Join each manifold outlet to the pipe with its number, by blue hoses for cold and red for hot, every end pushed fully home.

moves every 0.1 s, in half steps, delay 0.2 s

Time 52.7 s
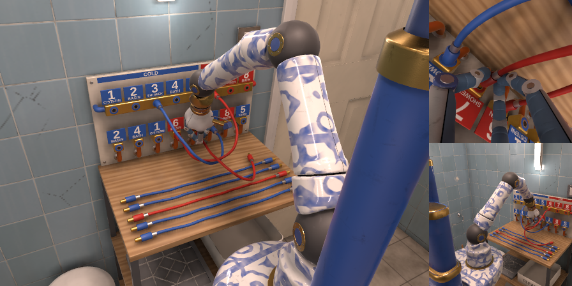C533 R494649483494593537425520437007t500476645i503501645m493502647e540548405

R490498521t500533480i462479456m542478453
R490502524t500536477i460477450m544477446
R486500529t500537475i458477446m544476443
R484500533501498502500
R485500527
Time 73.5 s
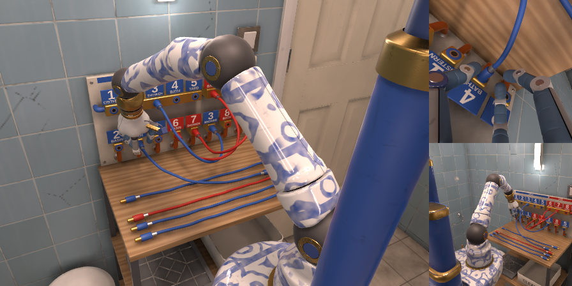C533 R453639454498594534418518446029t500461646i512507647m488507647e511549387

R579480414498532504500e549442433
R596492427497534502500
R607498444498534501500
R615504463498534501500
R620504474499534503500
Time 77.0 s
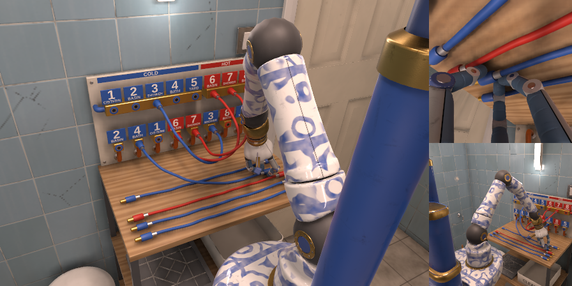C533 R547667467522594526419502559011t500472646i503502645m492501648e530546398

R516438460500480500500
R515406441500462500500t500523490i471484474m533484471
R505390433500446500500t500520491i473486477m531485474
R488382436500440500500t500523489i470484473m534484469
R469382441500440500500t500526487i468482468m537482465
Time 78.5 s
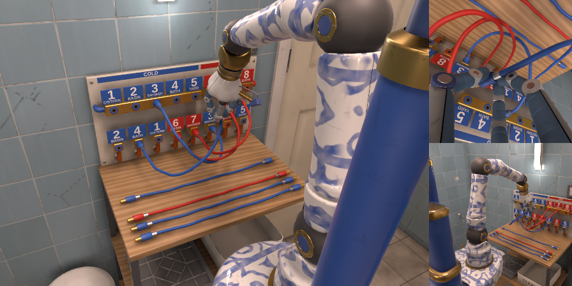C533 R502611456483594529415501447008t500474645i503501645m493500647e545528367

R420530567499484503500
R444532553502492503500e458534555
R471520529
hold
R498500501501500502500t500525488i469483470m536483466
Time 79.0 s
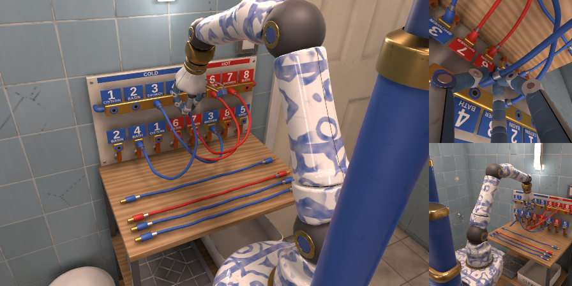C533 R484617471479594527422500437008t500474645i503501645m493500647e533536384

Rt500519492i474486479m531486475
Ri475486479m530486476
hold
hold
R498496504497492499500t500523489i471484473m534484470
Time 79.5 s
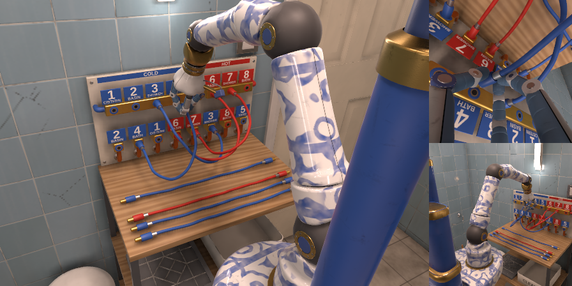C533 R483617471478594527423500437008t500473645i503501645m493501647e533536385

R494494509496484498500t500526487i467482468m537482465
R491494516495480496500t500527486i467482467m538482463
R490494517495480496500
R491496516497488499500
R493500512
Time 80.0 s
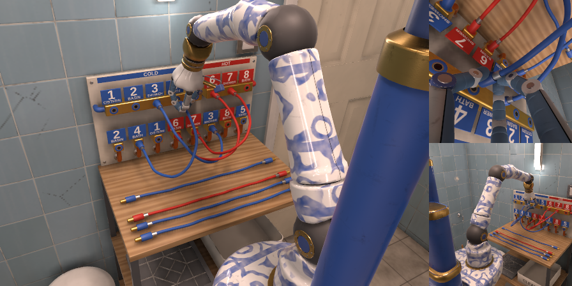C533 R482616474477595520432499427008t500474645i503500645m493500647e532540390

R493500512
R495498513
R496500515
R494500516t500529485i465481464m539480460
R490500521t500532482i462479457m542479453
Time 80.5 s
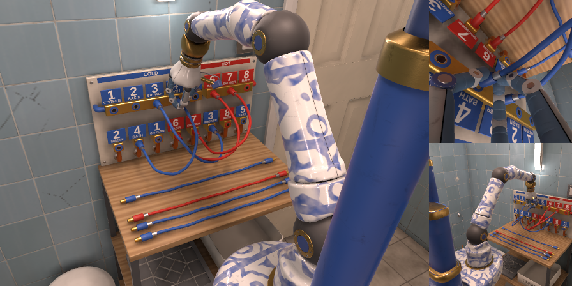C533 R480616477477595519433499426008t500474645i503501645m494501647e531542393

R490500524t500535478i460478450m544477446
R488498528t500536476i459477446m545476442
R486500529t500536477
R488498525
R489498522
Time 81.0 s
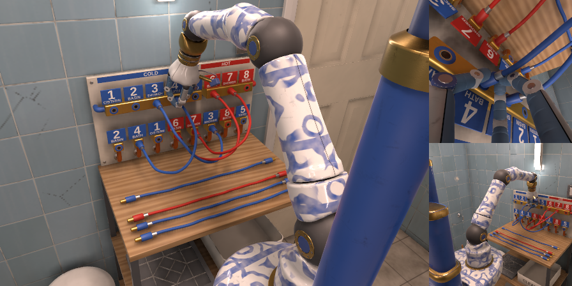C533 R479616480477596518432498426007t500477643i504503646m495503647e529546397

R493498512
R498498501
R501498497
R501498494
Rt500534478
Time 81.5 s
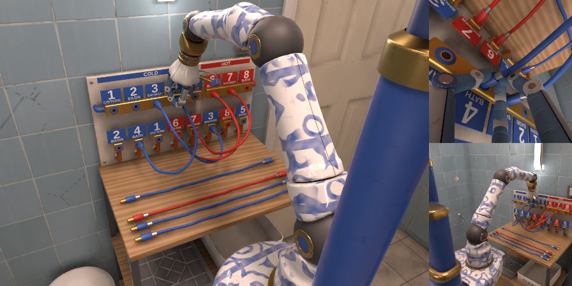C533 R479616479476595520432498426007t500477644i503503645m494502647e530544395

R501498497
Ri459476447
hold
Rt500518491i469481468m536481463
Rt500482500i500499497m506498494
Rt500475498i509505501m495505499
Rt500476498i509506502
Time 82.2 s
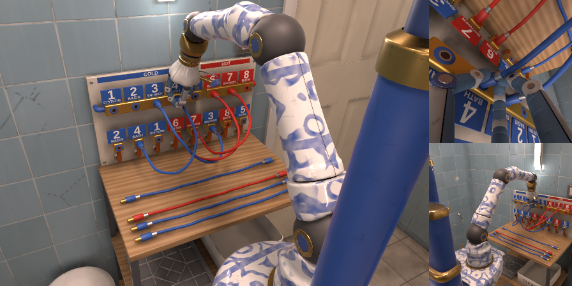C533 R479616479476595520433499426009t500473644i503501645m493501647e530543395

Rt500487500
Rt500503503
Rt500510503
hold
Rt500505501
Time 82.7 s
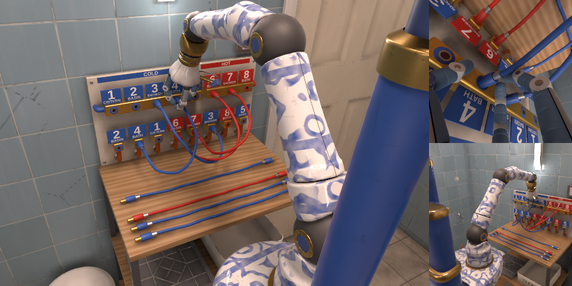C533 R479616479476595520433499426032t500454644i511506647m489506646e531543395

Rt500502501
hold
Rt500500501
hold
R501496497
R499474484499496498500
R492452464499488498500
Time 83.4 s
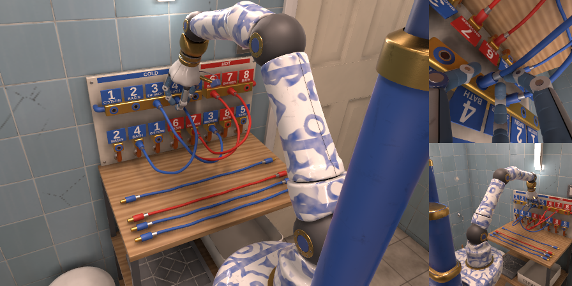C533 R479616479476595520433499426028t500461647i512506647m489506646e531543394

R479446434502470499500
R464458408504454499500
R457482394504444499500
R453508392502442499500
R453532396502442499500
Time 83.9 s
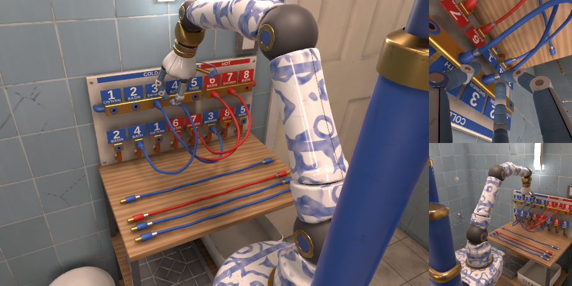C533 R473605463473595516454501411028t500461647i512506647m489507646e535536383

R454548401503442501500
R458560407503444501500
R461572418503444501500
R464588433503442501500
R471604447501442502500
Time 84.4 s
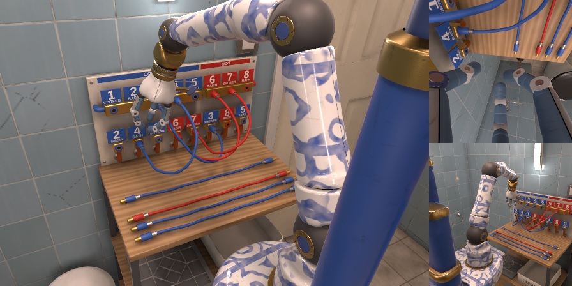C533 R461617435468595503506505400028t500461647i512506647m489507646e535533379

R481614469502444503500
R489616491502446503500e490550584
R495602503502456503500e505560596
R500580510502470503500e515556582
R500544507e511536548
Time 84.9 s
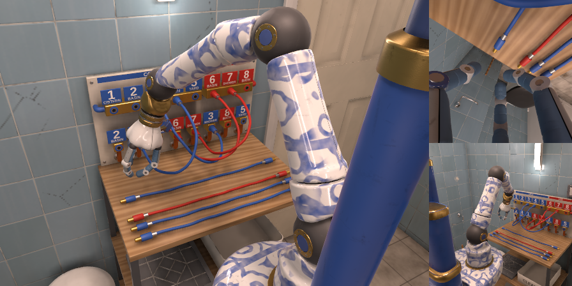C533 R455646425470595488555507417028t500461647i512506647m489507646e531545397

R499514503501496502500e504512517
hold
hold
R499522503t500503500i497499500m502499500
R499542503500502500500t500505500i495498500m504498500e500528529
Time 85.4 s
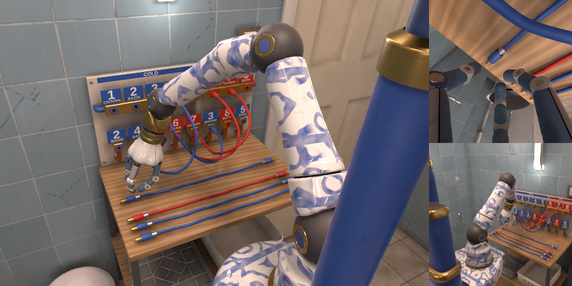C533 R455654426470594486563508423028t500461647i512506647m489507646e533549403

R498552504t500505500e503536537
R499550506t500505500i495497500m504498500e501536533
R498540504t500505500i495497500m504497500e500528524
R498526501t500505500m504497500e501520516
R501512502t500505500i497498499m504498500e500508507
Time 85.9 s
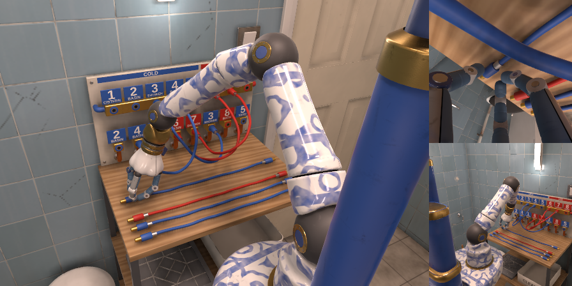C533 R455667427470594486563508423017t500468647i507504647m492504647e532557411

Rt500505500m505499499
Rt500505498i495497497m511496494
R499500498500502500500t500517493i480488485m525488482
R498470489500510500500t500527486i469482470m536481467e512482489
R498434482498520501500t500530484i466481464m538480462e526462475
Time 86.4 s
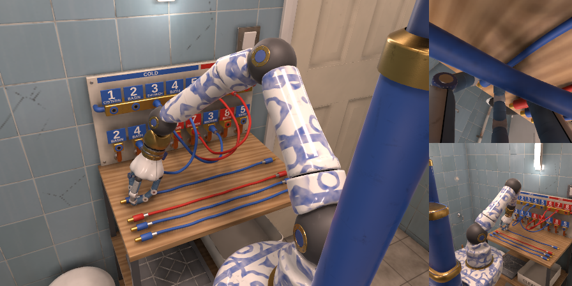C533 R455668427470594486562509422010t500473646i503501646m492502648e533558411

R504410478497536499500t500524488i470484472m534483470e525440449
R508404480496550498500t500522490i473485476m532485474
R514400485496556498500t500524488i470483472m535483469
R527400496496558501500t500527486i468482468m537482465
R540404512496558501500t500529485i466481465m538481462
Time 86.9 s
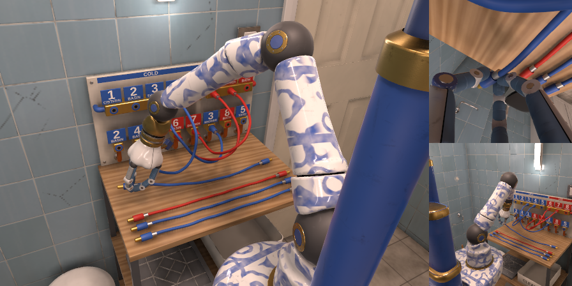C533 R456645423467594496530507405008t500474645i502501645m493501647e539542396

R550408524494558499500e522450412
R560416539494558499500t500528485
R568424550496556501500
R576430562497556499500
R577434571497554499500
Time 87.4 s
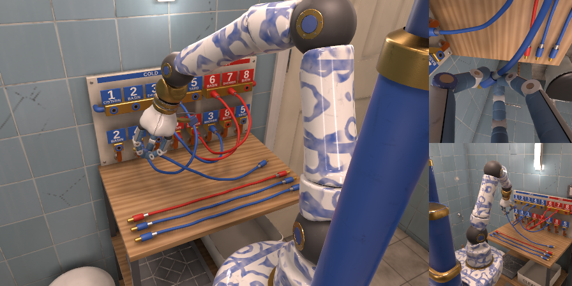C533 R468623430467594510481504402007t500475645i502501645m493501647e546530374

R574444580498550501500
R573454588498546501500
R571472597498540501500
R563492602498536501500
R549518607500532500500
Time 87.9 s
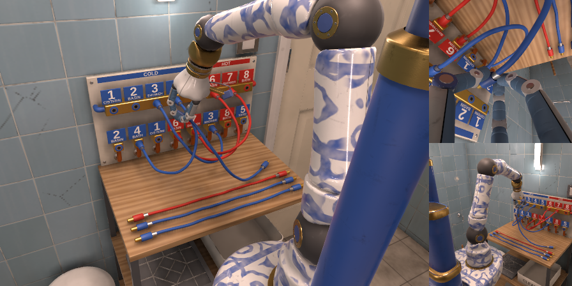C533 R491607453474594522436500423007t500475645i502501645m493501647e549529373

R534538603500524500500
R515546582500514500500
R502544559502508499500
R496526529
hold
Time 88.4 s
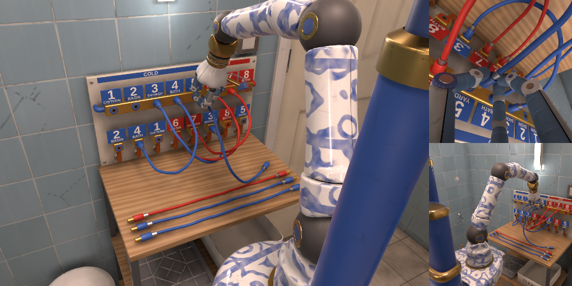C533 R499615476478594525423499437007t500475645i502501645m493501647e548537391

R500500500t500526487i469482469m536482466
Rt500520491i474485478m531485475
Ri475486478
hold
Rt500520491m530485475
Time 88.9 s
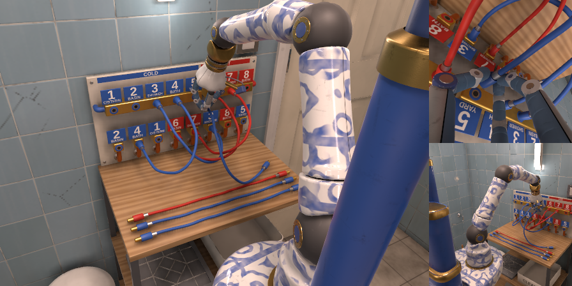C533 R498617478479594526422500437008t500475645i502501645m493501647e548538392

R498498501t500523489i471483473m534483470
R490494510497498499500t500527486i468482467m537482464
R481490518497494499500i467481466m538481463
R482494520t500528485
R489498515
R493498512500500500500
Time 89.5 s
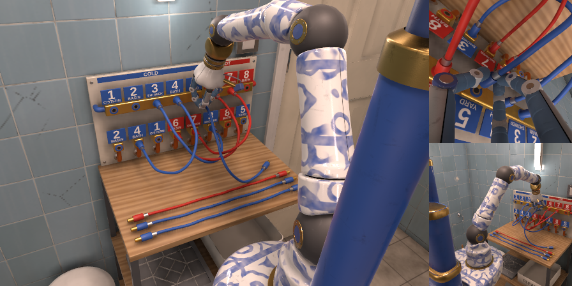C533 R496616481479595525424500435007t500475645i502501645m493501647e546540396

R495500513
R493500515
R492498517
R490500521t500531482i464479459m541479456
R491502523500500500500t500534479i461478453m543478450
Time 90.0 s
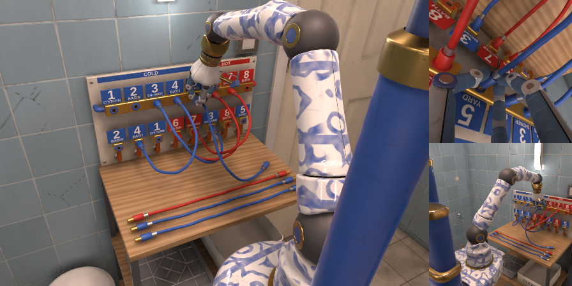C533 R494616484479595524424500435007t500475645i502501645m493501647e545543399

R488500528t500537476i459476446m545477443
R485502532t500537476
R488500525
hold
R493502512t500535477i457475445
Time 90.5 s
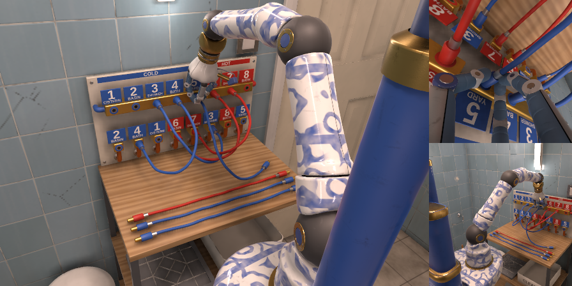C533 R493616487480595523423499436006t500477644i504503646m495503647e543546402

R498502501
R501502497
R503502493
hold
hold
